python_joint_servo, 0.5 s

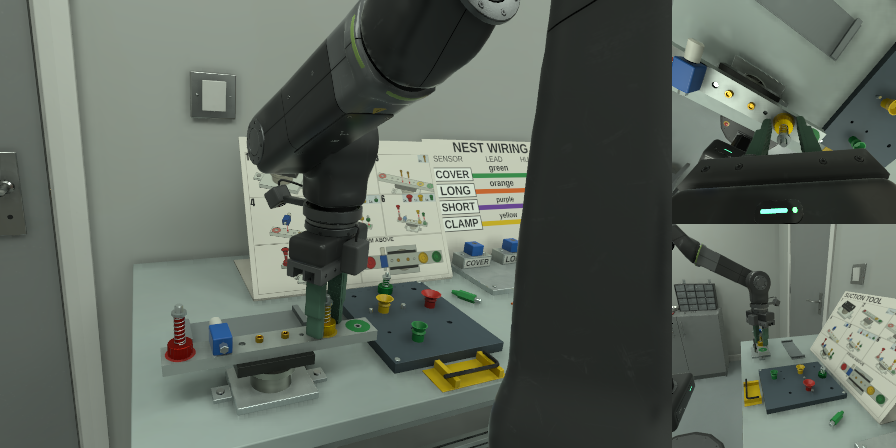R joints -9 22 94 0 64 151, 484 -1 83, 0 0 -100, 62 -79 0, 35. Torso joints 374. Base. Camera 18 194 364, 88 -38 -29, -37 -92 7
arm.servo_j([-0.152, 0.389, 1.639, -0.001, 1.113, 2.631])
arm.gripper.move(0.035)
torso.move(0.374)
base.move(0.000, 0.000, 0.000)

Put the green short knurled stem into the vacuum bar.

arm.servo_j([-0.153, 0.348, 1.591, 0.000, 1.203, 2.635])
arm.gripper.move(0.033)
